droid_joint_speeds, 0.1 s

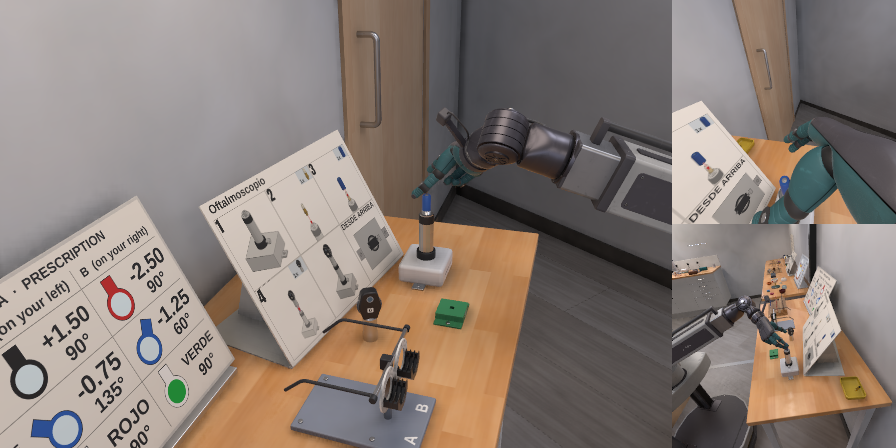R joints -27 110 44 -46 -79 115, 661 158 203, 67 18 -72, 25 -97 -1, 92, tips 16 -9 123, 23 102 120, 6 96 124, -9 31 78, -18 32 70. Torso joints 510. Base. Camera 125 1097 646, 57 -70 -44, -79 -61 -5

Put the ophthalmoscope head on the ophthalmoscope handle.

[0.00, 0.00, 0.000, 0.00, 0.00, 0.00, 0.00, -0.011, 0.003, -0.008, 0.000, 0.000, 0.000, 0.000, 0.000, 0.000, 0.000, 0.000, 0.000, 0.000, 0.000, 0.000, 0.000, 0.000, 0.000, 0.00]
